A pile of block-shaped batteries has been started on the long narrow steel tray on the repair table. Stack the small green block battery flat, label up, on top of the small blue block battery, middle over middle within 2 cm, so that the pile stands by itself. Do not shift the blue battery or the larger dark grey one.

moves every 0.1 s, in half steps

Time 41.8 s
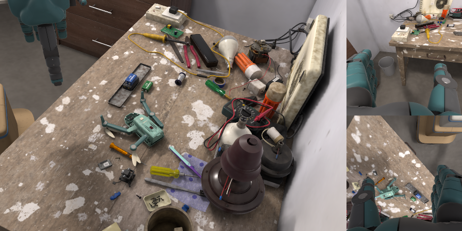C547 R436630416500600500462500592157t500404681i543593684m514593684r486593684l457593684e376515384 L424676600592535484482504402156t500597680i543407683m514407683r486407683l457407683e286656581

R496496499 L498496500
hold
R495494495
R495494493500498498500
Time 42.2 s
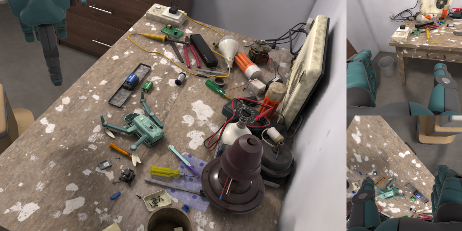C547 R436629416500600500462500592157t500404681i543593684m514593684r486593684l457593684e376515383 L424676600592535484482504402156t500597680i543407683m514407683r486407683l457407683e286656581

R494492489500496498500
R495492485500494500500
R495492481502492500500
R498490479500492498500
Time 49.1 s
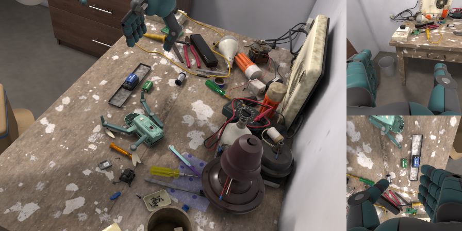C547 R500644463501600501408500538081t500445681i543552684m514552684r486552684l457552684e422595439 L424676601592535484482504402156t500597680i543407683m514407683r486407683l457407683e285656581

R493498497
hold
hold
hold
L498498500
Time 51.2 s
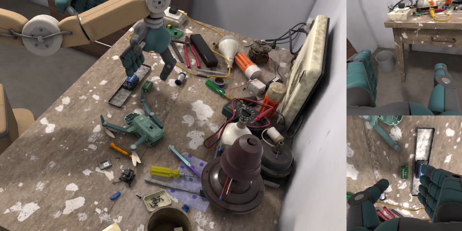C547 R500675463500600500408500538081t500445681i543552684m514552684r486552684l457552684e424631437 L424707600592535484482504402156t500597680i543407683m514407683r486407683l457407683e284686583

hold
hold
hold
hold
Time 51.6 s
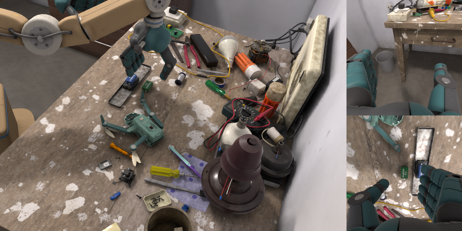C547 R500674463500600501408500538081t500445681i543552684m514552684r486552684l457552684e424630437 L424706600592535484482504402156t500597680i543407683m514407683r486407683l457407683e284686583

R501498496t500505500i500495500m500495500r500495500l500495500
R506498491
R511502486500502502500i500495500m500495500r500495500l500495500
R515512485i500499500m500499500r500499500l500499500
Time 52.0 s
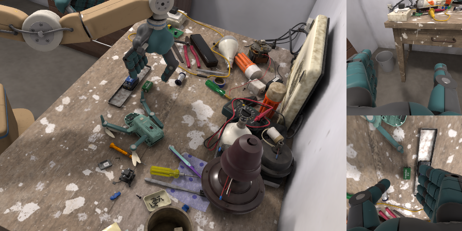C547 R503675461499600500408499539073t500449681i543547684m514547684r486547684l457547684e425627438 L424706600592535484482504402156t500597680i543407683m514407683r486407683l457407683e284686583

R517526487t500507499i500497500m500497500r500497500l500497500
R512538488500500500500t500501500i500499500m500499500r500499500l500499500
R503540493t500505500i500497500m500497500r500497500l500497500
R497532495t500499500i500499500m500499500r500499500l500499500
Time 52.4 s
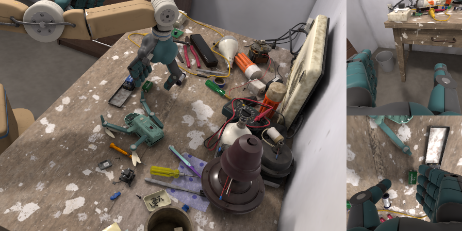C547 R506684459498600500408498539068t500452680i543546684m514546684r486546684l457546684e426622441 L424706601592535484482504402156t500597680i543407683m514407683r486407683l457407683e284686583

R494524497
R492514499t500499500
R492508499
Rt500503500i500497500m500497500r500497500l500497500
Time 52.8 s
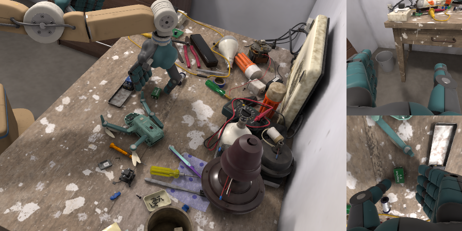C547 R506687459498600500408499539068t500452680i543545684m514545684r486545684l457545684e426623441 L424706600592535484482504402156t500597680i543407683m514407683r486407683l457407683e284686583

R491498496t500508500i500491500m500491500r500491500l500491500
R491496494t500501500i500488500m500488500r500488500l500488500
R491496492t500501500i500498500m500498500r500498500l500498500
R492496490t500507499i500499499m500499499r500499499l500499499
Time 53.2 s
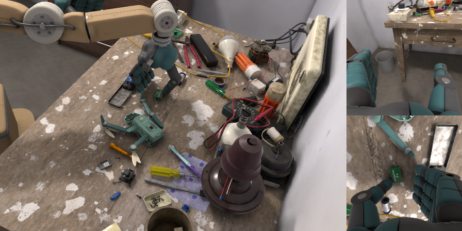C547 R507687459499600500408499539057t500455680i543537684m514537684r486537684l457537684e426623441 L424706600592535484482504402156t500597680i543407683m514407683r486407683l457407683e284686583

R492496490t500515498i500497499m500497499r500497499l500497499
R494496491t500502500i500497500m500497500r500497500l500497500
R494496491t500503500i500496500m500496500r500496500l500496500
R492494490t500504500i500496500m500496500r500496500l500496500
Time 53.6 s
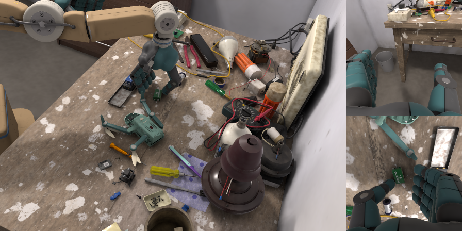C547 R507687457499600500408499539047t500462680i543534683m514534683r486534683l457534683e426621441 L424706601592535484482504402156t500597680i543407683m514407683r486407683l457407683e284686583

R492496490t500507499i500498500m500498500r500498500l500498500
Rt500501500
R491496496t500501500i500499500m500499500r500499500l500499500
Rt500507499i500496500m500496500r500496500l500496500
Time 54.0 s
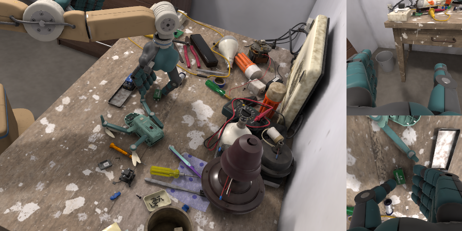C547 R508687456499600500408499539041t500465680i543532683m514532683r486532683l457532683e426620440 L424706601592535484482504402156t500597680i543407683m514407683r486407683l457407683e284686583

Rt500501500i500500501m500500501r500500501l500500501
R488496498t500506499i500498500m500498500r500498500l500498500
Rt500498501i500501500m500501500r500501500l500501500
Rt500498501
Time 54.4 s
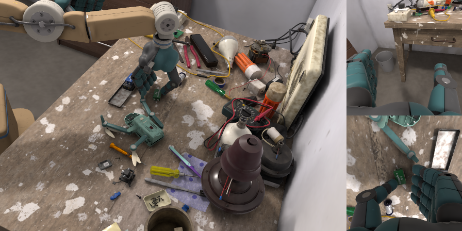C547 R507687456499600500408499539038t500467680i543531683m514531683r486531683l457531683e426621440 L424706600592535484482504402156t500597680i543407683m514407683r486407683l457407683e284686583

hold
hold
R488496498502500500500t500493500i500505500m500505500r500505500l500505500
R489496496t500490500i500509500m500509500r500509500l500509500
R487496492
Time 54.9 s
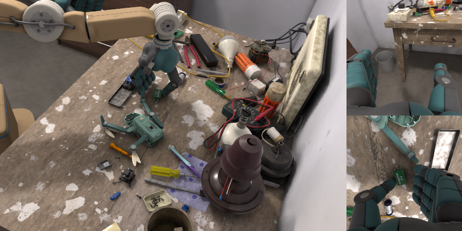C547 R507687456498600501408498539051t500461680i543537684m514537684r486537684l457537684e426621440 L424706600592535484482504402156t500597680i543407683m514407683r486407683l457407683e284686583

R484496487
R485500485
R484504487
R488504490
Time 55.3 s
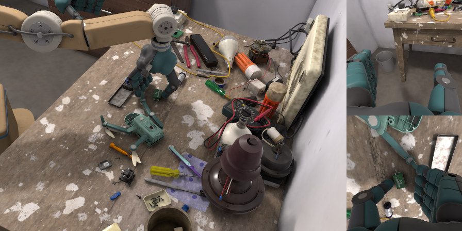C547 R506689453498600501408498539057t500457680i543540684m514540684r486540684l457540684e425627436 L424706600592535484482504402156t500597680i543407683m514407683r486407683l457407683e284686583

R489504492t500503500i500497500m500497500r500497500l500497500
R491500496t500508500i500491500m500491500r500491500l500491500
R488500500t500512500i500488500m500488500r500488500l500488500
R487498502t500501500i500499500m500499500r500499500l500499500
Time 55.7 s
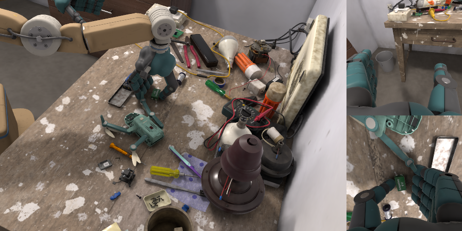C547 R505689453498600501408498539042t500464680i543531684m514531684r486531684l457531684e425629435 L424706600592535484482504402156t500597680i543407683m514407683r486407683l457407683e284686583

R487498502t500506499i500498500m500498500r500498500l500498500
R487496502t500502500i500497500m500497500r500497500l500497500
R486498501t500504500i500495500m500495500r500495500l500495500
R487498502t500504501i500496500m500496500r500496500l500496500
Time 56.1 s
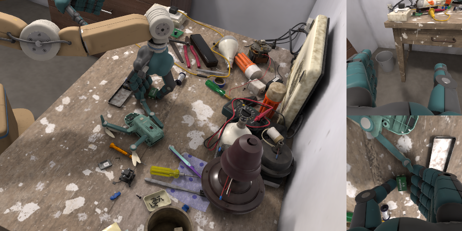C547 R503690453498600501408498539038t500466680i543529684m514529684r486529684l457529684e424632434 L424706600592535484482504402156t500597680i543407683m514407683r486407683l457407683e284686583

R489498502t500501500i500499500m500499500r500499500l500499500
R489498502t500507498i500497499m500497499r500497499l500497499
R491500502t500513496i500494498m500494498r500494498l500494498
R494498501
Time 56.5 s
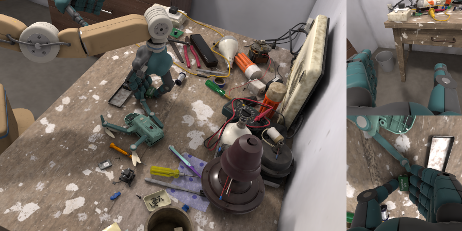C547 R502690454499600501408498539025t500474678i543525682m514525682r486525682l457525682e423634433 L424706600592535484482504402156t500597680i543407683m514407683r486407683l457407683e284686583

Rt500508498i500496499m500496499r500496499l500496499
Rt500494503i500503502m500503502r500503502l500503502
Ri500501502r500504502l500501502
R494496499t500495502i500497501m500503501r500503501l500497501
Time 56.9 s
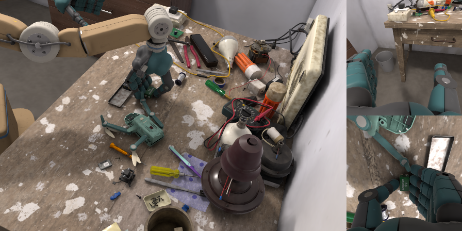C547 R502690454498600501408498539028t500472680i543526684m514526684r486526684l457526684e423634433 L424706600592535484482504402156t500597680i543407683m514407683r486407683l457407683e284686583

Ri500495500l500495500
Ri500494500l500494500
hold
Ri500495500l500495500
Ri500495500l500495500
hold
Ri500495500l500495500
Rt500503499i500498499m500498499r500498499l500498499
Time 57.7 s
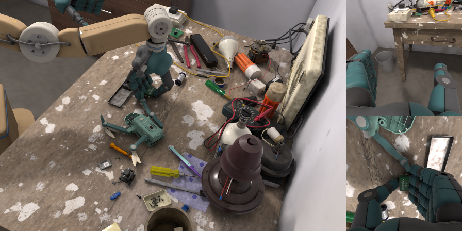C547 R502690454499600501408498539027t500471680i543524684m514524684r486524684l457524684e423634433 L424706601592535484482504402156t500597680i543407683m514407683r486407683l457407683e285686583

Rt500510497i500495498m500495498r500495498l500495498
Rt500517495i500492498m500492498r500492498l500492498
Rt500517494i500493498m500493498r500493498l500493498
Rt500516494i500493498m500493498r500493498l500493498
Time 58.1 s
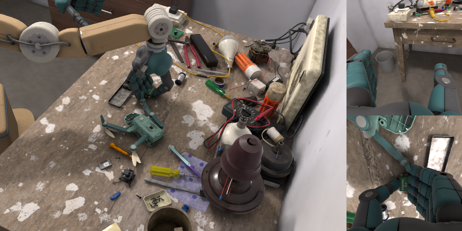C547 R502690454498600501408498539020t500475679i543521683m514521683r486521683l457521683e423634433 L424706600592535484482504402156t500597680i543407683m514407683r486407683l457407683e285686583

Rm500492498r500492498
hold
hold
R496492499 L498492498
R496478499e504466513 L498478498e511486498
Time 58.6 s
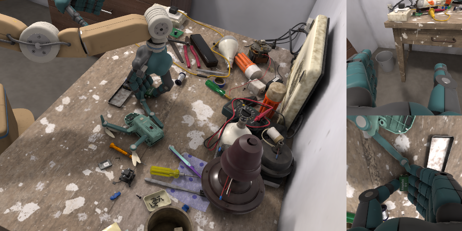C547 R502690454498600501408498539020t500476679i543521683m514521683r486521683l457521683e423633434 L424706600592535484482504402156t500597680i543407683m514407683r486407683l457407683e284686583

R496460499e501444514 L500462500e511468498
R494444499e501430514 L498446500e513458498
R492444499e501430514 L498446500e510456500
R494448499e501430516 L498450500e511458498
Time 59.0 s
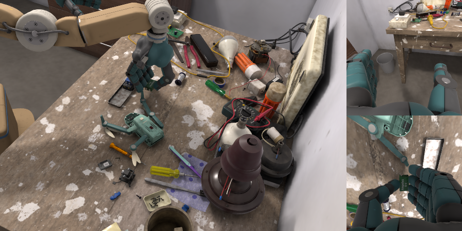C547 R502680454498600501408498539020t500476679i543521683m514521683r486521683l457521683e423623434 L424696600592535484482504402156t500597680i543407683m514407683r486407683l457407683e284678583

R496454499e501432516 L498454500e511460496
R494456501e501434516 L498458500e511460496
R494456501e501434516 L498458500e511460496
R492462499e501434516 L498464498e511462494
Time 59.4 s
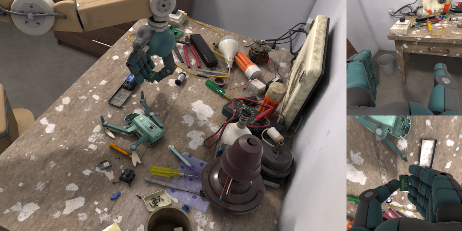C547 R502671454498600501408498539020t500476679i543521683m514521683r486521683l457521683e422612435 L424687601592535484482504402156t500597680i543407683m514407683r486407683l457407683e285669582

R493478497e501442516 L498478498e512470490
hold
L498498500
hold
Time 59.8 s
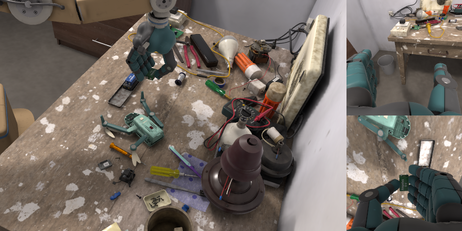C547 R502669454498600501408498539020t500476679i543521683m514521683r486521683l457521683e422607436 L424686600592535484482504402156t500597680i543407683m514407683r486407683l457407683e285665581

hold
hold
R487494502
R478496506498500498500
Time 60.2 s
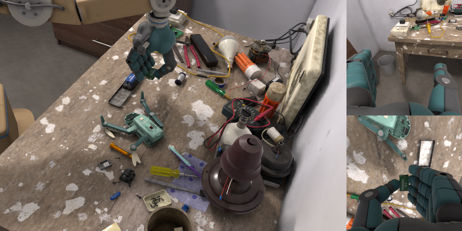C547 R502669454498600501408498539020t500476679i543521683m514521683r486521683l457521683e422608435 L424685600592535484482504402156t500597680i543407683m514407683r486407683l457407683e285665581

R460498517
R443502524498500498500
R436508529
R437516531501500504500
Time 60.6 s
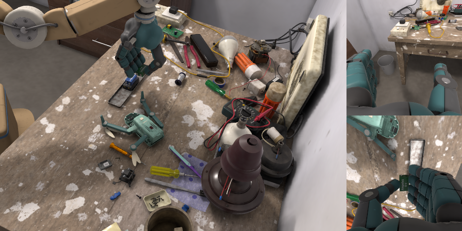C547 R492670459501600500408501539020t500476679i543521683m514521683r486521683l457521683e416624431 L424685600592535484481504402156t500597680i543407683m514407683r486407683l457407683e285665581

R450518525502500509500
R464518518504500513500
R480510508504500511500
R489502502
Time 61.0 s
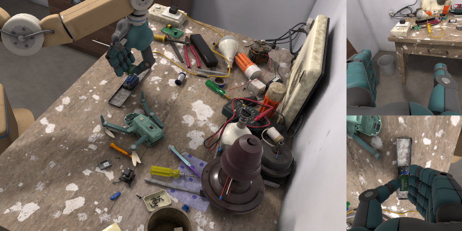C547 R484674463495600502408494539020t500476679i543521683m514521683r486521683l457521683e414628432 L424685600592535484482504402156t500597680i543407683m514407683r486407683l457407683e285665581

R494498501
hold
R496496499502500500500
hold
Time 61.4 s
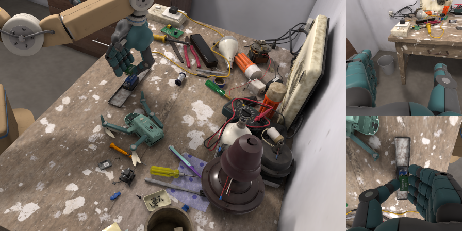C547 R484674464494600503408493539020t500476679i543521683m514521683r486521683l457521683e414628432 L424685600592535484482504402156t500597680i543407683m514407683r486407683l457407683e285665581

hold
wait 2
R498496498
R500496498
hold
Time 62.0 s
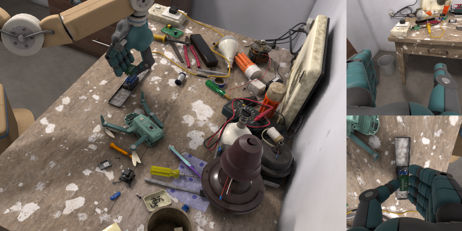C547 R484674464494600503408493539020t500476679i543521683m514521683r486521683l457521683e414628432 L424685600592535484482504402156t500597680i543407683m514407683r486407683l457407683e285665581

hold
Rt500514495i500493498m500491497r500491497l500493498
hold
R496500499
R498508500
R498516500
